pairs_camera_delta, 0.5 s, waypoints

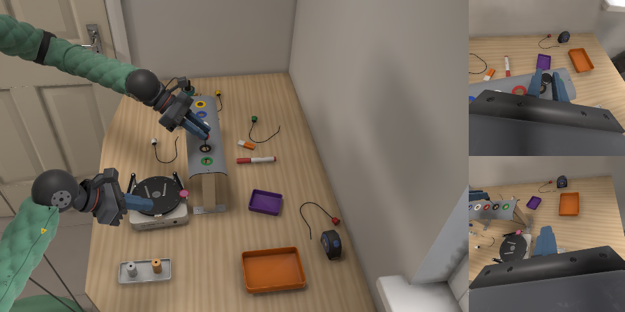R -201 111 1009, 74 20 65, 39 66 -65, 0. L -85 -67 1237, 77 59 24, -29 67 -68, 20. Base. Camera 1078, 1 -71 -71

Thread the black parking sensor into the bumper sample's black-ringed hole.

R: position x=+1 y=+0 z=+0 rotation rx=+0.1 ry=+0.1 rz=+0.0 | L: position x=-1 y=+17 z=+24 rotation rx=+0.1 ry=-0.1 rz=-0.1 grip=-20 | base forward=+0 left=+0 turn_left=+0.0
